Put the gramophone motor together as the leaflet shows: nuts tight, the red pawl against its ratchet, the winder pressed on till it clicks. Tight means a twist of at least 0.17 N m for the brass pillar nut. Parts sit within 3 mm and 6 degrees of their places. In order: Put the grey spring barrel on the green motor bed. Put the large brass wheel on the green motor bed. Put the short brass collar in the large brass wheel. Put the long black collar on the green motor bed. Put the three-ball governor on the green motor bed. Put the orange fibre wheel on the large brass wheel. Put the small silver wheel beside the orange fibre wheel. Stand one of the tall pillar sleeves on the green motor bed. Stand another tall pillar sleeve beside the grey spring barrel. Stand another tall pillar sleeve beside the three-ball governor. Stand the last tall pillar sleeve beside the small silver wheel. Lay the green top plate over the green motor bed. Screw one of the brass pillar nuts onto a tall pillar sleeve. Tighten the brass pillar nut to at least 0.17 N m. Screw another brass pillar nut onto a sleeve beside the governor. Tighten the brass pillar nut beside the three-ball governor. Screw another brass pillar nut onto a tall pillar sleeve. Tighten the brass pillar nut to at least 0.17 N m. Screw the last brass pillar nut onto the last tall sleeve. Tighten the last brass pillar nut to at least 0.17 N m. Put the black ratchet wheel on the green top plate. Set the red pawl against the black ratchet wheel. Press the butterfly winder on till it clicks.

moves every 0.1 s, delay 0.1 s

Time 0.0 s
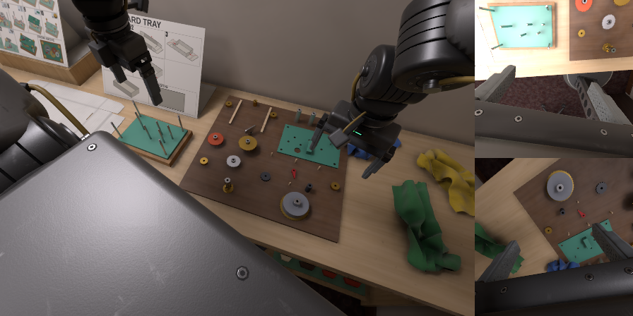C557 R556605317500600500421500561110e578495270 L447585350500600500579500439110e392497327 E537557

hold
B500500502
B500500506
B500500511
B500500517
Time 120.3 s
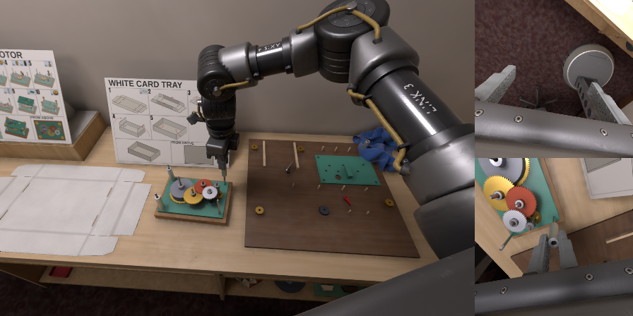C548 R491632358500600499526500597015e545539345 L373588256500600500596500528110e359500198 E483548

R500526500
R500525499
R500518500
R500510500e498503500
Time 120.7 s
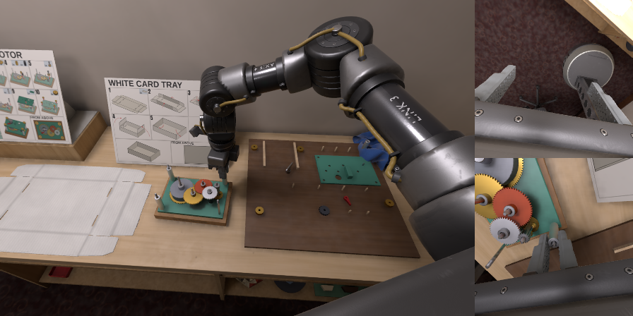C548 R491642358500600500526500597015e544546346 L373588256500600500596500528110e359500198 E483548

hold
hold
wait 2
R501501500500500500514
hold
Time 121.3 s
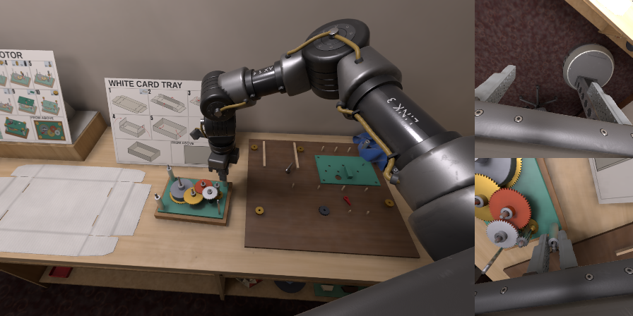C548 R491643358500600500526500597015e544545346 L373588256500600500596500528110e359500198 E483548

hold
hold
R500498500
R500490500
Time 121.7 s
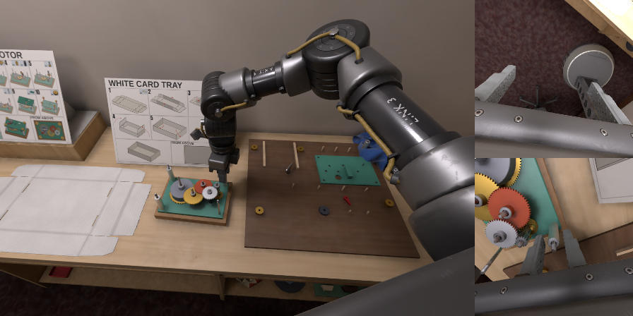C548 R491643357500600500526500597029e544545346 L373588256500600500596500528110e359500198 E483548

R502480501
R513471504500504501500
R526467508500509501500
R541470514500514502500
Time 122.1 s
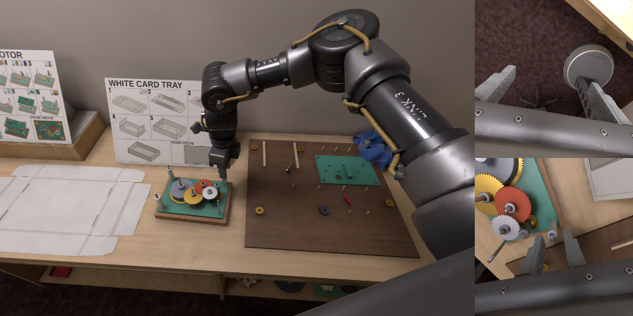C548 R494634359499600500529500596029e551539346 L373588256500600500596500528110e359500198 E483548

R551478517501518502500
R557487518501520502500
R557491519501520502500
R558494519501520502500
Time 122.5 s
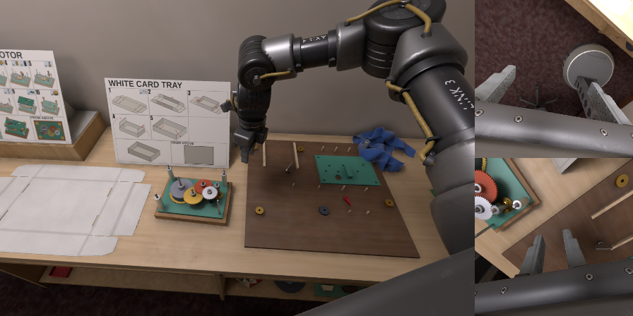C548 R514626365497600502552500585029e574535345 L373588256500600500596500528110e359500198 E483548

R557496519501520502500e553499489
R557498518502519502500e548500487
R558500519502519501500e545503486
R558501519502520501500e542505485
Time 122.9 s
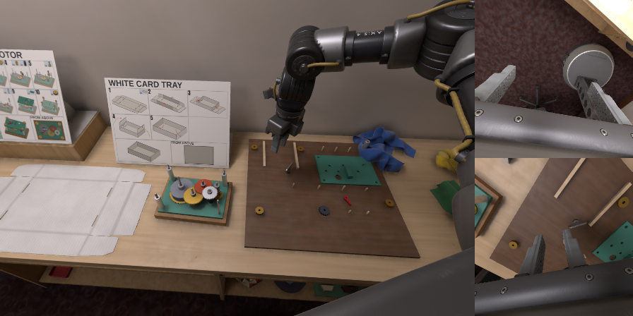C548 R538624373494600505574501567029e595536340 L373588256500600500596500528110e359500198 E483548

R557503519502520501500e539506484
R558504519503520501500e536505483
R558504519503520501500
R558504519503520501500
